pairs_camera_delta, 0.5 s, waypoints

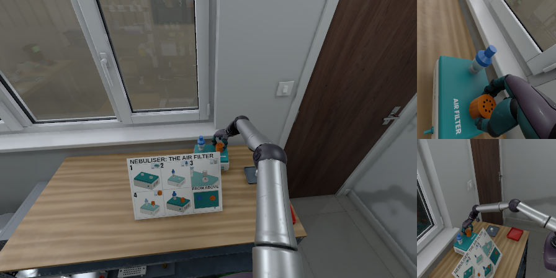R 67 44 1056, 0 77 64, -79 -39 47, 39, tips 15 19 124, 24 73 125, 6 73 125, -10 43 56, -22 42 51. Base. Camera 1694, 0 -77 -64

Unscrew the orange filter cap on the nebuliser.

position x=+0 y=+0 z=+0 rotation rx=-0.3 ry=+11.5 rz=+9.6 grip=+20 thumb thumb_x=+0 thumb_y=-9 thumb_z=+0 index index_x=-1 index_y=+12 index_z=+0 middle middle_x=+0 middle_y=+11 middle_z=+0 ring ring_x=+0 ring_y=-2 ring_z=+4 little little_x=+0 little_y=-2 little_z=+3 | base forward=+0 left=+0 turn_left=+0.0
